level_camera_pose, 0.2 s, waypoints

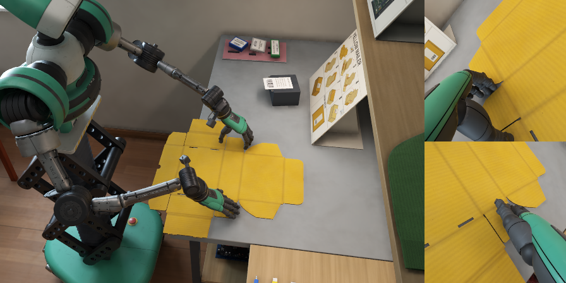R -32 1187 897, -26 97 3, 92 24 30, 29, tips 55 104 75, 27 141 100, 6 155 100, -18 145 97, -39 121 88. L 72 1181 1211, -11 99 8, -97 -12 19, 79, tips 15 0 125, 21 -93 125, 5 -94 125, -12 -95 122, -28 -96 107. Base. Camera 2000, -1 70 72, 100 1 0
R492797474474597503592524530029t500500500i500500500m500500500r500500500l500500500 L518795553489599508403488519079t500500500i500500500m500500500r500500500l500500500 B500500500

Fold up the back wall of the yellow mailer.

R492796474472596503592526531026t501499500i500503496m499494507l500502497 L517795553487599509403486520072t500497500i500507501m500505500r500504500l500503501
